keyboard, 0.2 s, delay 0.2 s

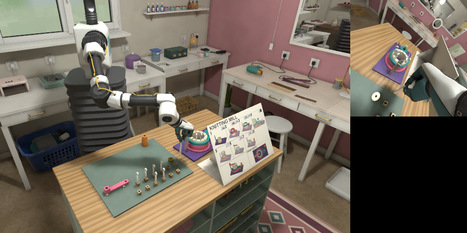R 53 709 989, 1 100 0, 78 -1 62, 0, tips 15 37 124, 16 53 126, 7 45 63, -10 41 57, -21 41 52. Base. Camera 1672, 1 51 86, 100 -2 0

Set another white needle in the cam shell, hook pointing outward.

> d32 r21 w28 l1
